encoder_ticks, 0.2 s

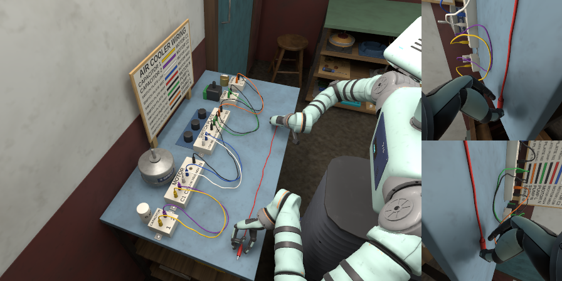R joints 32 53 -49 131 55 -149 102, 416 -307 779, -2 -70 -71, 100 -2 0, 12, tips 12 22 105, 13 57 105, 5 37 62. L joints 43 56 -61 131 67 -155 118, 417 291 779, -1 70 -71, -100 -1 0, 12, tips 13 -22 105, 13 -57 105, 5 -36 62. Torso joints 178. Base. Camera 387 583 1581, 26 -63 -74, -93 -36 -2
2417,2652,1488,3539,2673,351,3214,12,12,22,105,13,57,105,5,37,62,2535,2681,1354,3536,2812,282,3387,12,13,-22,105,13,-57,105,5,-36,62,178,0,0,2048

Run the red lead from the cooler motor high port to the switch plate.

2420,2652,1467,3523,2648,372,3211,12,12,22,105,12,57,105,5,37,62,2540,2681,1330,3523,2778,315,3372,13,13,-22,104,13,-57,105,5,-36,63,179,0,0,2048
